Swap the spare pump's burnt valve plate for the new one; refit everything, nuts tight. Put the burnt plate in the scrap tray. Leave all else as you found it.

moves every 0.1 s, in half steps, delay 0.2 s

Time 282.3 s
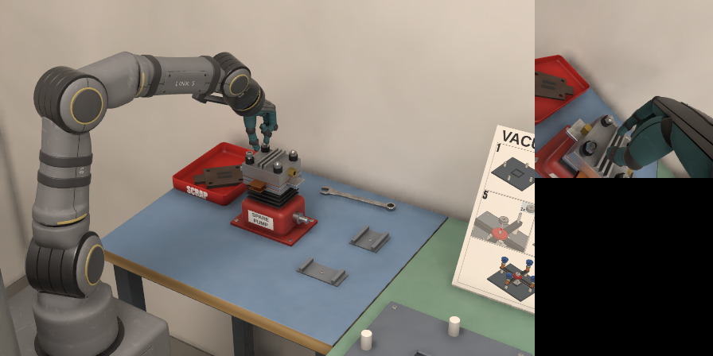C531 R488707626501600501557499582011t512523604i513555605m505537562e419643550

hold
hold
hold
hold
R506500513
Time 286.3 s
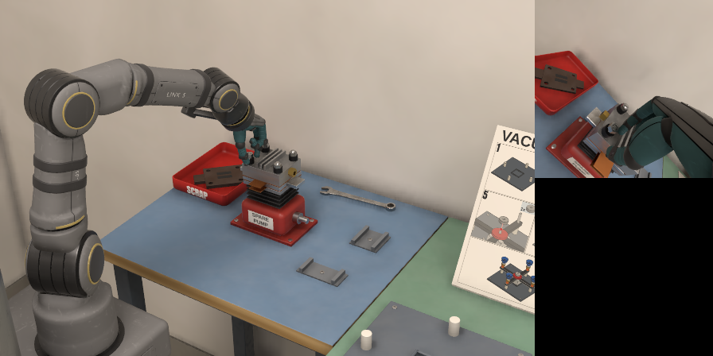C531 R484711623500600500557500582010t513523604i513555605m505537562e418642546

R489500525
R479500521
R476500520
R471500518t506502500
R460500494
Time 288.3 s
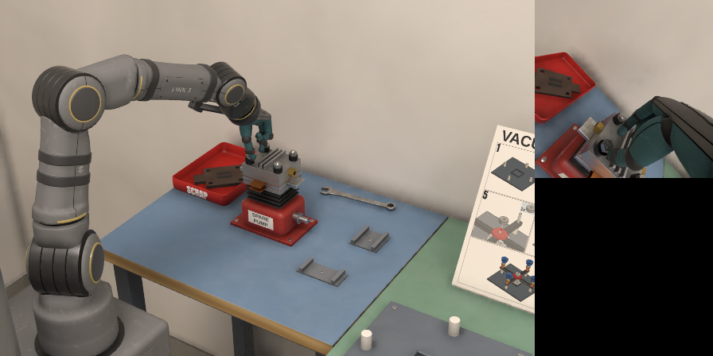C531 R486712628500600500557500582012t509521604i513555605m505537562e419644553

R460500494t508505500
R456500470t510508500
R475500459t508509499
R496498462t501502500
R514500474t499499500
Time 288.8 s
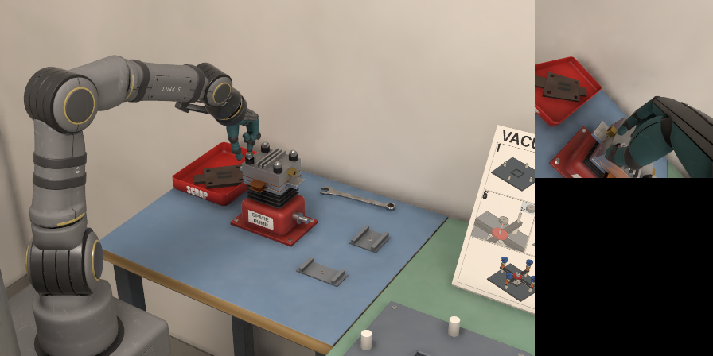C531 R479712627500600500557500582011t513523604i513556605m505537562e417643550

R524500480t497498500i500499500
R530500478
R534500478i499495499
R533502492i500492499
R528500509i500492499
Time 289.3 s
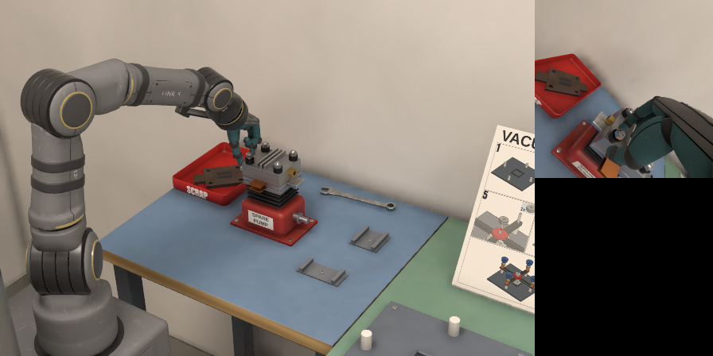C531 R482712623500600500557500582014t513523604i513562606m505537562e417642545

R523500516i500497500
R515500513i499500500
Ri500502500
hold
hold
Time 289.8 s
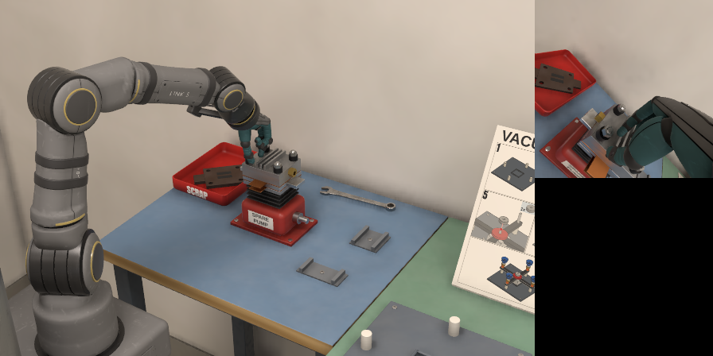C531 R486712624500600500557500582010t513523604i513554605m505537562e418643550

hold
R506500513
R512500526
R505500531
R494500527
R483500521
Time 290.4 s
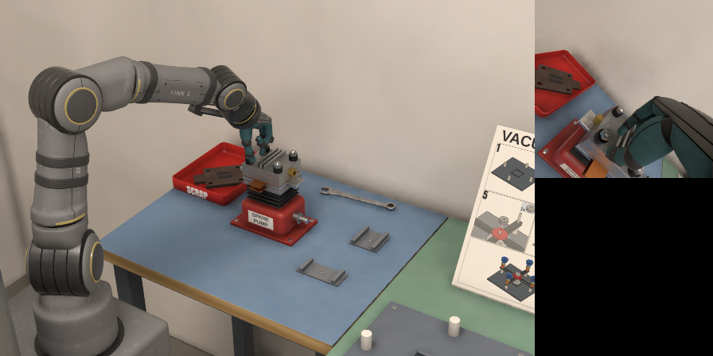C531 R487712625500600500557500582011t513523604i513556605m505537562e418644552

R478500519
R474500520
R470500516t506502501
R460500494t508503501
R456500470t512506500
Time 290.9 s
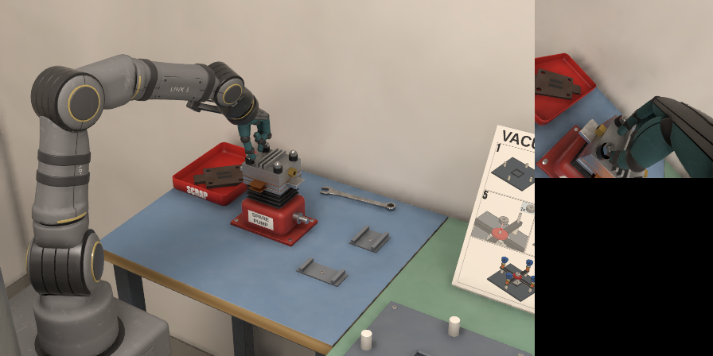C531 R485712629500600500557500582013t505521604i513556605m505537562e418644554

R473500460t511509499
R495500460t503503499
R514500474t499500500
R524500480
R530500478i499498500
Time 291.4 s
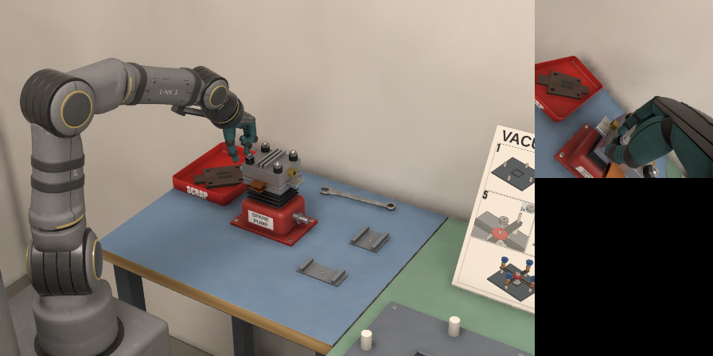C531 R479712625500600500557499582009t516524604i513556605m505537562e416642546

R535502480t499499500
R539502504i499492499
R540500535i500491499
R526500548i500497499
R508502538i500501500
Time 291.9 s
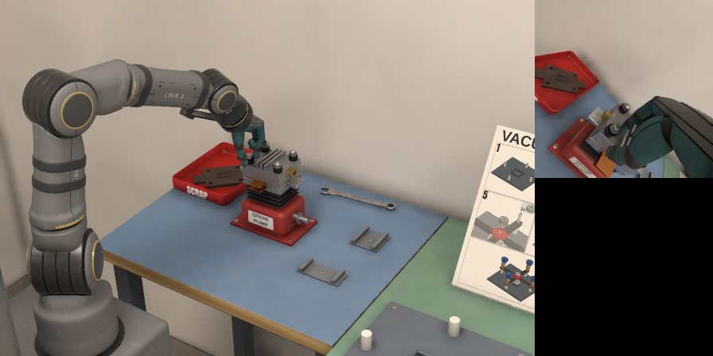C531 R484712622500600500557500582011t513523604i512557606m505537562e417642547

R489500525i500502500
R480500520
R474500520
R471500518t506502500
R460498494t508504500
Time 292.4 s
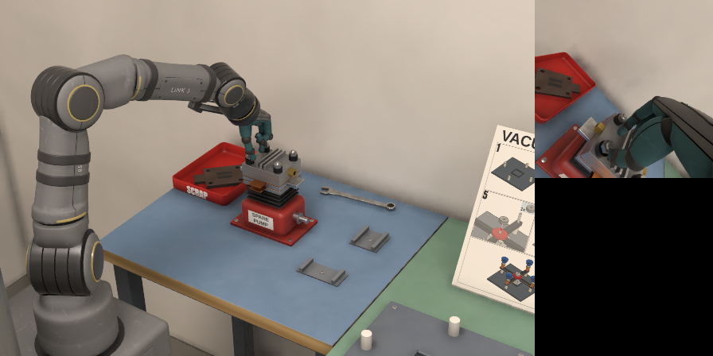C531 R486712628500600500557500582012t508522604i513555605m505537562e418644554

R456500470t510508500
R472500458t509509499
R495500460t502502500
R514500474t499499500
R524500480
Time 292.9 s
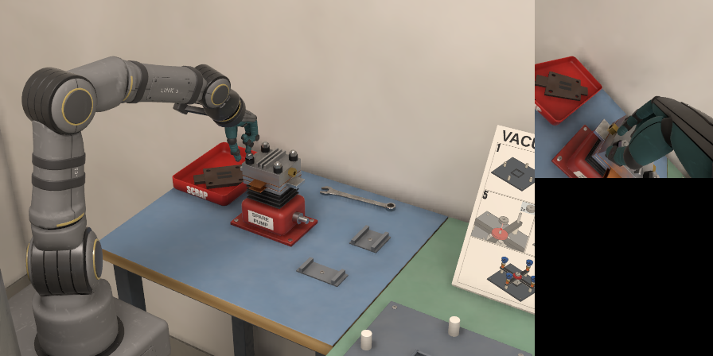C531 R479712626500600500557500582010t514524604i513555605m505537562e416642547

R530502478
R533500481i499495499
R539500504i499491499
R542500534i500491498
R528502547i500496499
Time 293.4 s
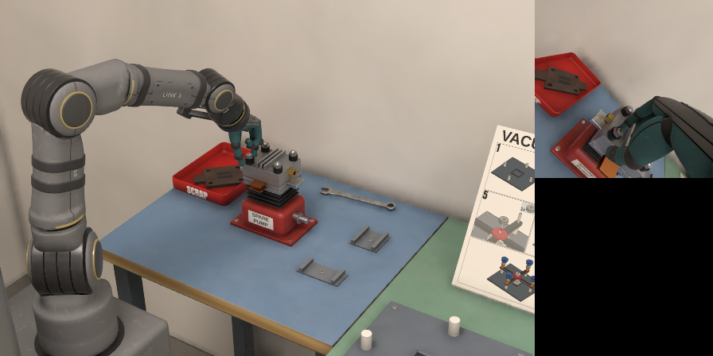C531 R482712622500600500557500582013t513523604i512561606m505537562e417642546

R506502539i500501500
R488500527
R479498521
R474500520e487500506
R470500516t506502500
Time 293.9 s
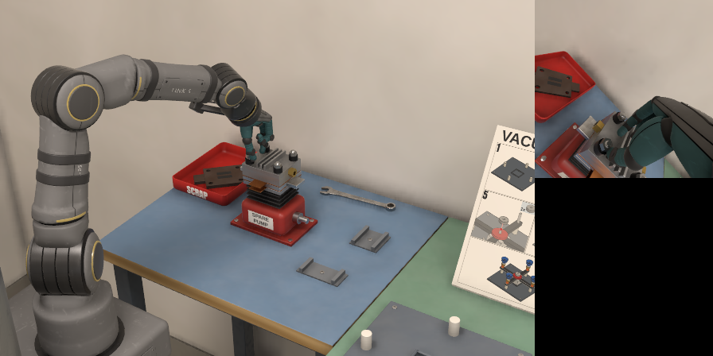C531 R486712628500600500557500582011t510522604i513555605m505537562e418644554

R462500493t508505500
R457498469t510508500
R475500459t508509499
R496500462t502502500
R513500475t499499500
